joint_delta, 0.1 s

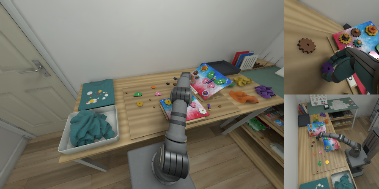R joints 26 53 -18 60 -2 34 28, 554 -393 32, 0 0 -100, 52 -86 0, 29, tips 13 17 104, 19 59 105, 3 59 105. Torso joints 449. Base. Camera 18 138 622, 67 -17 -72, -25 -97 0

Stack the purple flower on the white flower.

R505424501552498519474486t501516496i498489497m501494498 B500500500
